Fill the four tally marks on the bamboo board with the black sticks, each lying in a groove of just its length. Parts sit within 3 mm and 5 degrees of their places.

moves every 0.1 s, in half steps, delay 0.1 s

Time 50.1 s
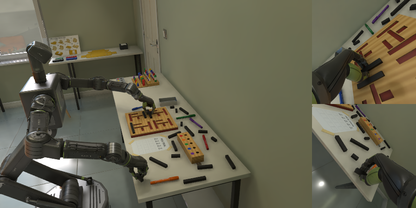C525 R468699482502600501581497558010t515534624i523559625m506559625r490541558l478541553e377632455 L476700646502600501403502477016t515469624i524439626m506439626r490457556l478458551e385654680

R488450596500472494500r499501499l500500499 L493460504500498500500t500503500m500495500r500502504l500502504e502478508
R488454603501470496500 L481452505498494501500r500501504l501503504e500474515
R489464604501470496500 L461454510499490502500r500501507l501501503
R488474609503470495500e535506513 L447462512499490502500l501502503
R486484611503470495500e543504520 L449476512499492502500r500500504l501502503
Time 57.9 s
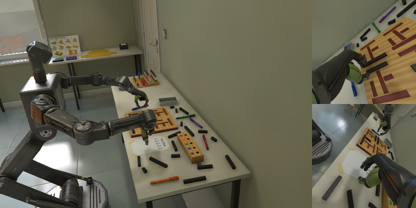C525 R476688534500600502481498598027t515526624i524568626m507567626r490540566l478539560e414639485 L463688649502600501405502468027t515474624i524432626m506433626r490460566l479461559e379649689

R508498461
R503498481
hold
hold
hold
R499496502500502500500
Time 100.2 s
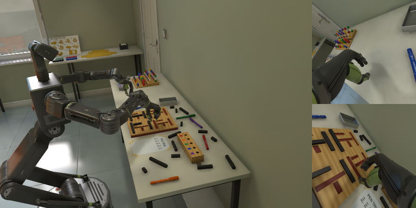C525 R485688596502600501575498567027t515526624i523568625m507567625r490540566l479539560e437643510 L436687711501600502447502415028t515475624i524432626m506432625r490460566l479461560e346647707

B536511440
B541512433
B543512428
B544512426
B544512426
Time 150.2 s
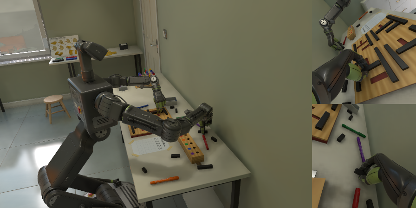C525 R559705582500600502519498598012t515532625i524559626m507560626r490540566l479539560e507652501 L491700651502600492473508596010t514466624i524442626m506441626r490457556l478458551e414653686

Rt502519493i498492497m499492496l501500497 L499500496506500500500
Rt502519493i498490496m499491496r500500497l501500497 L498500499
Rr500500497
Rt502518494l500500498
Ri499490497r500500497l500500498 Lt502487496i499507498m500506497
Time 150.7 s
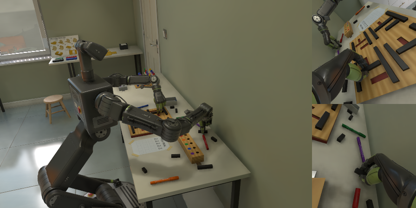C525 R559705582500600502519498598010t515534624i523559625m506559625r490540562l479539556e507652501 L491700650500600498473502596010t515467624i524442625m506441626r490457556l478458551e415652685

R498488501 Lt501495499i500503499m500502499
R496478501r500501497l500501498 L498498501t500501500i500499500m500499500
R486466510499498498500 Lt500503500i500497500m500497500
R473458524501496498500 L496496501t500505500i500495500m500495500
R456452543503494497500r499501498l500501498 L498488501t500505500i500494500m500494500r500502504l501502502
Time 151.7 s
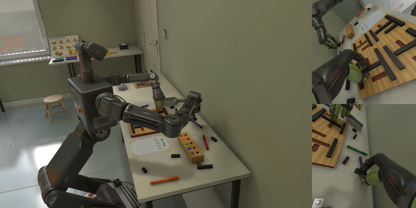C525 R543689598504600505509494599010t515534625i524558626m506559625r490542556l478541551e510648503 L489694653500600498473502596027t514474624i524432626m507432626r490460562l478461556e412649688

R419486578505488497500 L428472573502500501500r500500502
R419494578505488497500 L426480578r500500502l500500502
R419498578507488496500 L426490580r500500502
R421498575508488498500e503510559 L428496577
R421500575506488498500e503506564 L436498569
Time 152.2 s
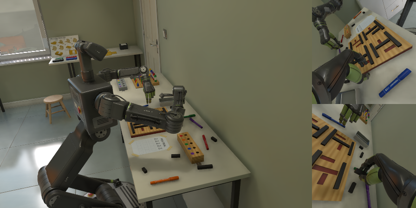C525 R521686620506599511498489599010t515534625i524558626m506559625r490543556l478542550e512650516 L471688673500600499473501596027t515474624i524432626m507432626r490459566l478461559e394644695

R421500575505488497500 L445498558502500499500
R420504573505488497500 L458498542
R422508573508488498500 L470496529
R424516572508488498500 L485498512
R425520570508490498500
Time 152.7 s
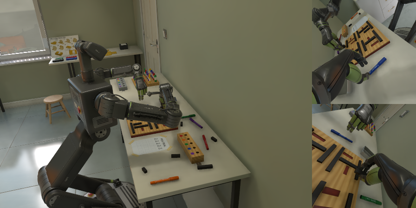C525 R500687641507598517486484598010t515534625i524558626m506559625r490543556l478542550e511654535 L457688687501600500473500596027t515474624i524432626m507432626r490460566l478461559e382643697

R432524562506490498500
R444524552505490497500
R460520538
R473518522502498499500
R488510507
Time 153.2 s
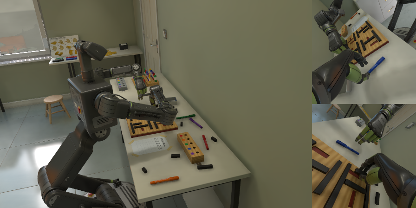C525 R483693658508597522477481595010t515534625i524558626m506559625r490543556l478542550e505659551 L457688688500600500473500596027t515474624i524432626m507432626r490460566l478461559e382643697

hold
R499496498
Ri497489496m500492497
hold
R499498498
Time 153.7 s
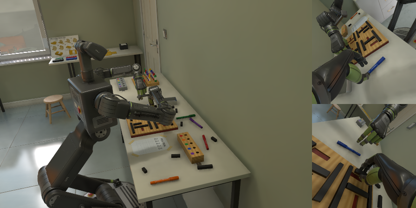C525 R482695659507597522477480595010t515534625i524558626m506559625r490543556l478542550e504660552 L457688688500600500473500596027t515474624i524432626m507432626r490460566l478461559e382643697

R501498496
hold
hold
hold
R500508492504500501500
R501516489506500500500
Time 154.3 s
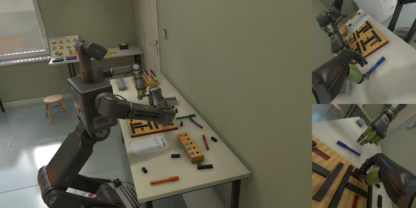C525 R482695659507597522477480595010t515534625i523559626m507559625r490543556l478542550e504660552 L457688688500600500473500596027t515474624i524432626m507432626r490460566l478461559e382643697

R501518489504500501500
R501514496e499502498
R499510498
R498504499501500502500
R495502497499500504500
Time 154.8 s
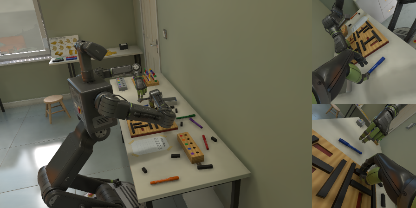C525 R482699658507597525477477595010t515534625i523559626m507559625r490543556l478542550e504663549 L457688688500600500473500596027t515474624i524432626m507432626r490460566l478461559e382643697

R495500495498500507500
R499500496495500514500
R501502498493500519500
R503502497490500511500
R501502496488500501500
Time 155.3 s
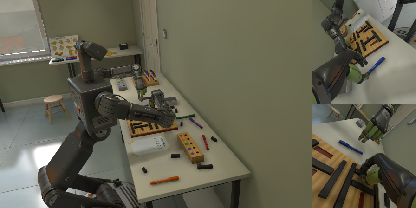C525 R482700657497598521480478595010t514534624i523559626m507559625r490543556l478542550e503663550 L457688688500600500473500596027t515474624i524432626m507432626r490460566l478461559e382643697

R499504498481500497500
R499504502476500494500
R497504505478500496500
R499504502485500498500
R498502501493500498500
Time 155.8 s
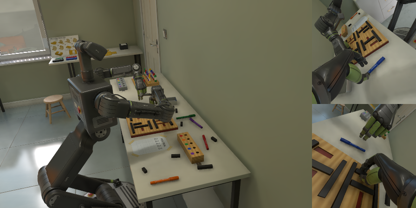C525 R482701658499600505480495598010t515534625i523559626m507559625r490543556l478542550e503657557 L457688688500600500473500596027t515474624i524432626m507432626r490460566l478461559e382643697

hold
hold
Rt501509497i499495498m500496498
R501500498t500499500i500499500m500499500
Rt500498500i500502500m500502500
R499498496t500496500i500504500m500504500
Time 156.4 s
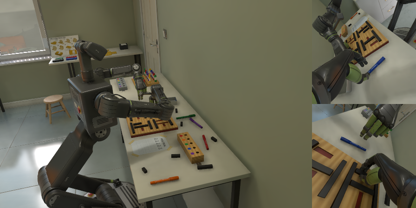C525 R482701658500600501480499598011t515534624i523559626m507560626r490543556l478542550e502656559 L457688688500600500473500596027t515474624i524432626m507432626r490460566l478461559e382643697

R499488496t500495500i500506500m500506500r500499502l500499501
R502478493t500498500i500502500m500502500
R511468480t500495500i500505500m500505500r500498506l501498505
R519464462r500499504l501499503 L501496496
R529468436500502500500m499503500l501499506 L512496484
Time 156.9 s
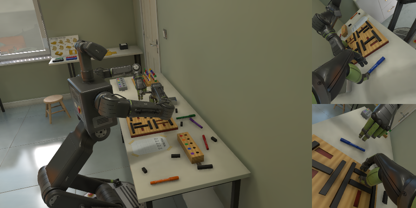C525 R483697656500600501480499598021t515529624i523564626m507565626r490542558l478541552e504655558 L457688688500600500473500596027t515474624i524432626m507432626r490460566l478461559e382643697

R537474415r500500502 L525498470500496500500
R544480403500502500500l500499504e529490407 L541498454500484500500e522500498
R545486399500502500500r500500502l500500502e523488401 L555498442500474500500e527500499
R545488397500502500500r500500502e516490398 L564496431500468500500e532504496
R545492399501502502500r500500502e508494398 L567498426500464500500e537506492
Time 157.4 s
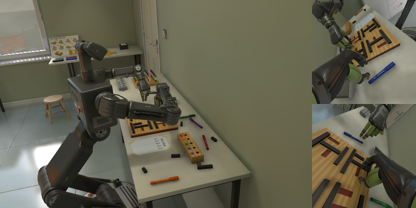C525 R493691634500600502482498598027t514526624i523568626m506568626r490541563l478539559e511652535 L466688679500600500463500593027t515474624i524432626m507432626r490460566l478461559e386643696

R547496398499502502500r500500502 L569496426499464498500e544502492
R547498398498502501500 L571498425499464498500
R545498399500504500500r500499501 L571498425499464498500
R545500399r500499501 L569496424499464498500
R547498398500502500500 L569496424499464498500
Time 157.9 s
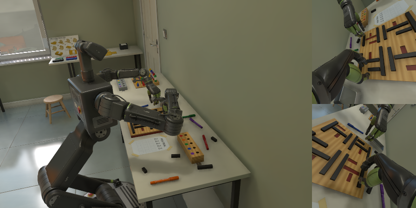C525 R506690607500600502484498599027t514525624i523568626m506568626r490541565l478539559e510650507 L485688659500600499434500575027t515474624i524432626m507432626r490460566l478461559e398644694

R545498399 L569498426500464500500
R545500399498502501500 L570500428500464500500
R546500401498504501500 L570498428499464498500
R546498401 L569500426499464498500e575492457
R546498401500502500500 L567502426501464498500
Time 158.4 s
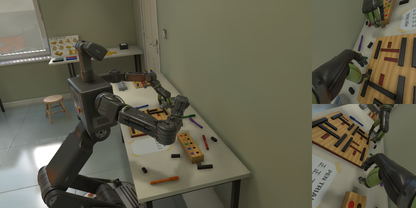C525 R519690579500600502487498599027t514525624i523568626m506568626r490540566l478539559e501645483 L505688639501600499413501549027t515474624i524432626m507432626r490460566l478461559e417644686

R546498401499502498500 L568502428501464498500
R546498401499504498500 L564504431499464498500
R546498401 L555506442499468498500
R544498401498502501500 L542510456500474500500
R544496401498502501500 L529512469500484500500
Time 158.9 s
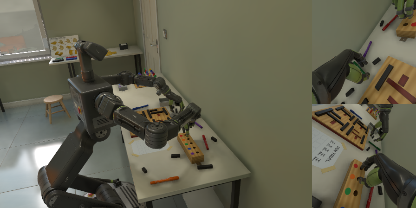C525 R533690551500600503489497599027t514525624i523568626m506568626r490540566l478539559e491638469 L523689620502600500402502519027t515474624i524432626m507432626r490460566l478461559e437644670

R544498401500502500500 L520510480499492498500
R544498401500502500500 L508506490
R544498401498502499500
R544500401498504499500 L498498501500500500500
R544500403
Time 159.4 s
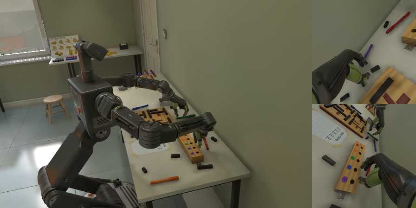C525 R545690524500600502491498600027t514525624i523568626m506568626r490540566l478539559e486634464 L528692615502600500401502511027t515474624i524432626m507432626r490460566l478461559e441645664

R540502411500502500500
R532506427500502500500
R523510446e518508514
R515510463e514504513
R506504484
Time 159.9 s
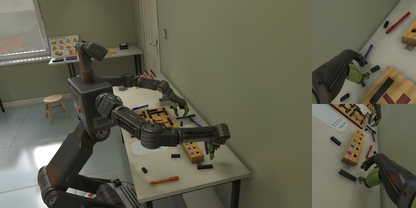C525 R556692502500600503493497600027t514525624i523568626m506568626r490540566l478539559e488636466 L528692615502600500401502511027t515474624i524432626m507432626r490460566l478461559e442645664

R499502496 L496498501
hold
hold
R498496501
hold
hold
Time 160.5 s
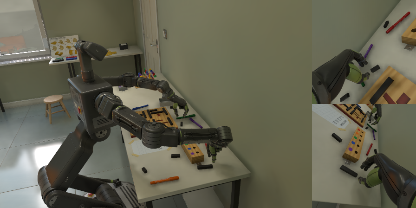C525 R557693500500600502493498600027t514525624i523568626m506568626r490540566l478539559e489636467 L528692615502600500401502511027t515474624i524432626m507432626r490460566l478461559e441645664

L497498503
hold
hold
hold
R484508500 L499510490
R471520500 L501524479500498500500e510506483
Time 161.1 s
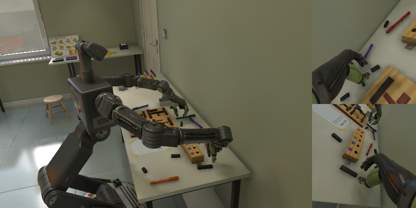C525 R557693500500600502493498600027t514525624i523568626m506568626r490540566l478539559e489636467 L528692615502600500401502511027t515474624i524432626m507432626r490460566l478461559e441645664

R467526499 L499530473
R471526500 L500528477
R482528501498500501500 L500532485
R492532500 L499536496
R497530503 L498532501
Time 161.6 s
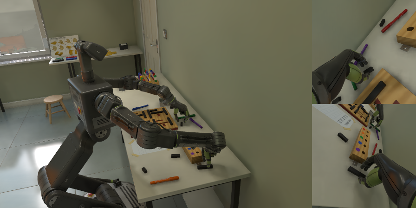C525 R550701499500600502493498600027t514525624i523568626m506568626r490540566l478539559e485634463 L529700610502600500401502510027t515474624i524432626m507432626r490460566l478461559e443649660

R498524501 L498524501
R498512501 L498512501
hold
hold
Rt501500500
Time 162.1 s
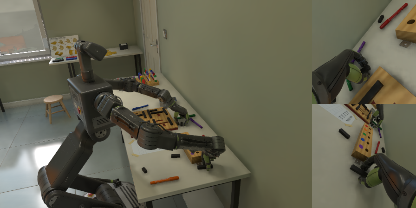C525 R550706499500600501494499600027t514526624i523568626m506568626r490540566l478539559e486636464 L529705610502600500401502510027t515474624i524432626m507432626r490460566l478461559e443652659

R498502501 L498502501
R496496501 L498496501
R496492501t501504501i500494500m500494500 L498490501t500496500i500506499m500506499
R498490501t500504500
Rt500505500i500493500m500494500 Lt500496500i500506500m500506500
Rt500505500i500493500m500494500 Lt500496500i499504500m500505500
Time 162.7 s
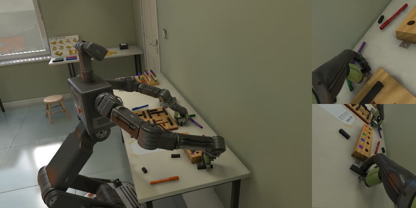C525 R550705499499600501493499600020t515529625i523564626m506564626r490540566l478539559e486635464 L529704610501600500401501510020t515471624i524436625m507436625r490460566l478461559e443651659

Ri500493500m500494500 Li500504500m500505500
R499498502t500505500i500493500m500494500 Lt500496500i500505500m500505500
Rt500504499i500496499m500498499 Lt500501500m500501500
Rt501511496i499495497m500496497r500500498l501500499 Lt500496499i499501500m500502499
Rt502518494i498492496m500494496r500500497l501500497 Lt501489497i499503499m499504498r500500498l501499499
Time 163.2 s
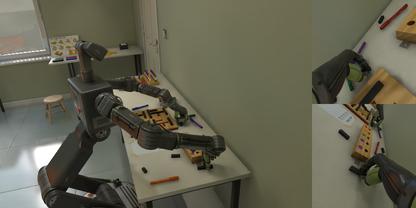C525 R550705500500600502493498600012t515531625i524557627m506558626r490540566l478539559e486635464 L529704610502600500401502510013t515469625i524442626m507442626r490460566l478461559e443651659

Rt502520493i498491496m500492496 Lt502482494i498505497m499507496r500500497l501499497
Rr500500497 Lt502482494i499507497m499508496
Rt502518494r500500497l500500498 Li499509497m500509496r500500497
Rl500500498 Lt501484495i499509497r500500497l500500498
Rr500500497l500501498 Ll500500498
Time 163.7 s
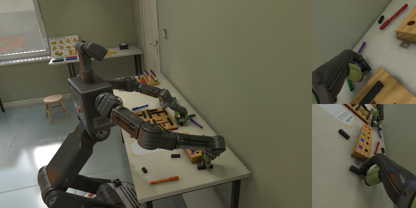C525 R550705500500600502493498600010t515533624i524557626m507558625r490540562l479540556e486635464 L529704610502600500401502510010t516466624i524441625m506442625r490460563l479460556e443651659

Lr500500497l500499498
Rr500501497l500501498
Lr500499497l500499498
R496496501
R494496502r500501498l500501498
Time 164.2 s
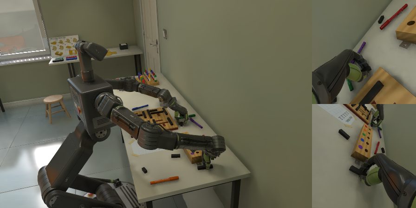C525 R550705500500600502493498600010t515533624i524557626m507558625r490541558l478541553e486635464 L529704610502600500401502510010t515467624i524442625m507442625r490459559l479459553e443651659

Lr499499498l500499498
R496496501
Rr499502499
hold
R498492501 L498492501
R498484501 L498484501
R495470505 L493474504499498498500
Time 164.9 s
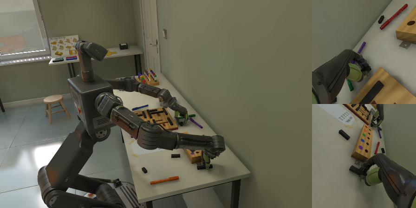C525 R550705500500600502493498600010t515533624i524557626m507558625r490543556l478542551e485635464 L529704610502600500401502510010t515467624i524442625m507442625r490458556l478458551e443651659

R492458515 L485466512501496498500
R485444529501500498500 L471456524503492495500
R477432545504498499500 L454448537504488493500e475474546
R469434562506496498500 L442446547506486492500e465472555
R461448579506496498500 L433450553506486492500e457474557
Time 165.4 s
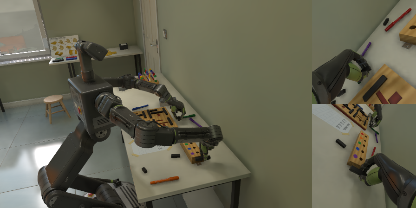C525 R547693506500600503493497600010t515533624i524557626m507558625r490543556l478542551e482631461 L524694614506600502400506505010t515467624i524442625m507442625r490458556l478458551e439647667

R458466590506496498500 L428462556508484492500
R457484594506496498500 L425480561508484492500
R456496597 L425498561508486492500
R454498597504498499500 L425514561509486494500
R454498597506496498500t503518494 L432524555507486494500
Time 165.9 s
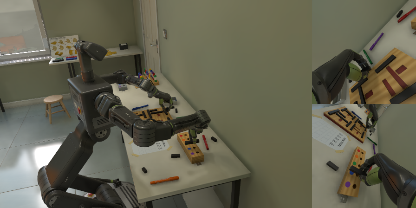C525 R537685530502600507489493599010t515533624i524557626m507558625r490543556l478542551e481630460 L505686630514598510401515491010t515467624i524442625m507442625r490458556l478458551e424644682

R456498597506496498500 L442526547507488494500e449512526
R456498597506496498500 L457524534505490497500
R456498597506496498500 L471520522504494499500
R456498597506498498500e533522531 L483514513
R456498597506498498500 L491506506
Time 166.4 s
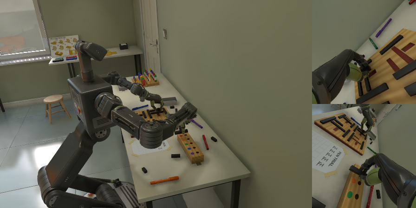C525 R525685556503599511486489598010t515533624i524557626m507558625r490543556l478542551e488636466 L492693642517597517404520482010t515467624i524442625m507442625r490458556l478458551e411648689

R454496597506496498500
R453498595506496498500
R455498595506496498500
R455498595506496498500
R454502597506496498500
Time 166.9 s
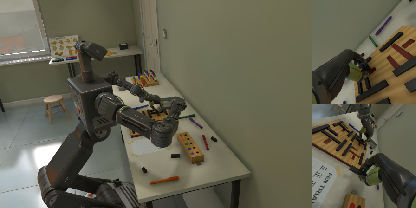C525 R513685583503599516483484597010t515533624i524557626m507558625r490543556l478542551e499644480 L491694642516597518404520482010t515467624i524442625m507442625r490458556l478458551e410648689

R455508595506498498500e535526576
R461518585504498499500
R467528569504498499500
R472530551504498499500
R482528534
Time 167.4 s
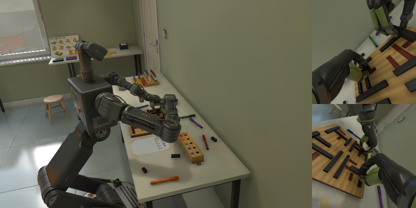C525 R503690607504598520480481596010t515533624i524557626m507558625r490543556l478542551e507652499 L491694643516597517404519482010t515467624i524442625m507442625r490458556l478458551e410648689

R489518520
R496508507
R498500501
hold
hold
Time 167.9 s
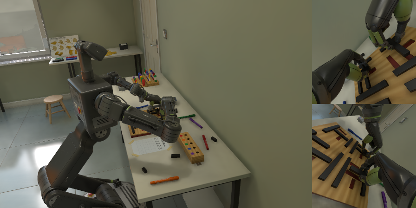C525 R500694612504598521479480596010t515533624i524557626m507558625r490543556l478542551e507656504 L491694642516597517404520482010t515467624i524442625m507442625r490458556l478458551e410648689

hold
hold
R499500498
hold
R499498498
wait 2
R499508498502498499500
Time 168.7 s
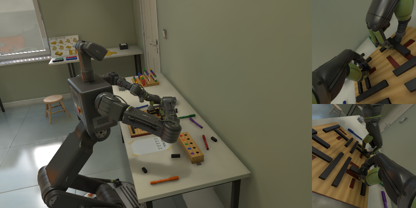C525 R500694612504598521479480596010t515533624i524557626m507558625r490543556l478542551e507656504 L491694642516597517404520482010t515467624i524442625m507442625r490458556l478458551e410648689

R499518498504498499500
R499520498
R499514498
R498508501501500502500
R496506501
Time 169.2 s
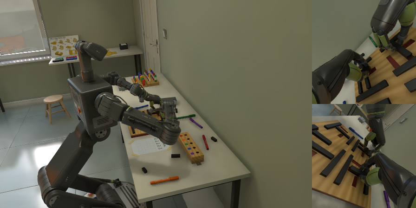C525 R501699612504597523478478595010t515533624i524557626m507558625r490543556l478542551e506658503 L491694642516597517404520482010t515467624i524442625m507442625r490458556l478458551e410648689

R494502500501498502500t504519494
R493500498499500504500
R498502499496500509500
R500504500493500514500
R499502498490500509500
